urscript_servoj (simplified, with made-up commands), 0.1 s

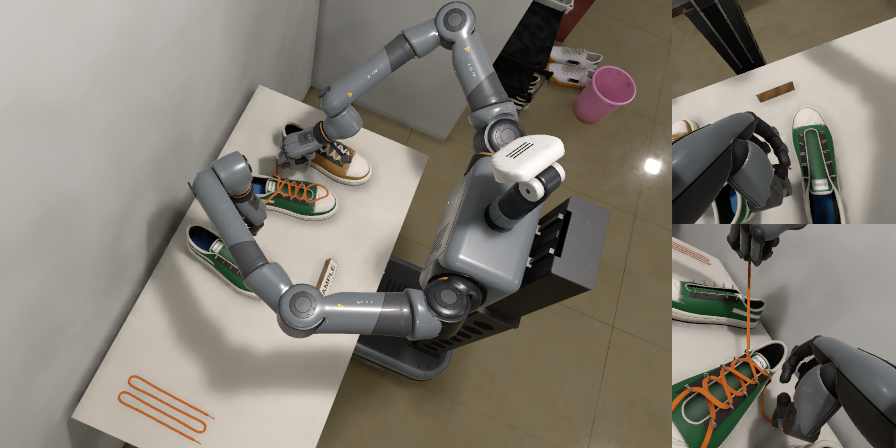R joints 95 69 -108 109 -123 22 -126, 554 -88 131, 15 10 -98, 82 54 18, 3, tips 17 32 108, 25 61 109, 6 43 75, -13 40 67. L joints 83 47 -77 66 -84 100 54, 593 167 200, 40 30 -87, 87 19 46, 0, tips 16 -40 108, 24 -49 109, 6 -45 64, -14 -43 56. Torso joints 657. Base. Camera 324 526 1452, 3 -35 -93, -92 -38 11
right: servoj([1.6659, 1.2074, -1.8769, 1.9080, -2.1492, 0.3834, -2.2034])
right: rq_move(246)
right: set_thumb([0.017, 0.032, 0.108])
right: set_index([0.025, 0.061, 0.109])
right: set_middle([0.006, 0.043, 0.075])
right: set_ring([-0.013, 0.040, 0.067])
left: servoj([1.4528, 0.8224, -1.3376, 1.1565, -1.4683, 1.7538, 0.9470])
left: rq_move(255)
left: set_thumb([0.016, -0.040, 0.108])
left: set_index([0.024, -0.049, 0.109])
left: set_middle([0.006, -0.045, 0.064])
left: set_ring([-0.014, -0.043, 0.056])
set_torso([0.657])
set_base([0.000, 0.000, 0.0000])

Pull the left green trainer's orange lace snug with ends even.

right: servoj([1.6620, 1.1170, -1.8573, 1.7630, -2.0186, 0.5509, -2.1305])
right: set_thumb([0.018, 0.033, 0.107])
right: set_middle([0.006, 0.043, 0.074])
left: servoj([1.4511, 0.8203, -1.3389, 1.1551, -1.4696, 1.7526, 0.9475])
left: set_thumb([0.018, -0.044, 0.106])
left: set_index([0.024, -0.044, 0.106])
left: set_ring([-0.013, -0.043, 0.056])
set_torso([0.658])
set_base([0.000, 0.000, 0.0001])
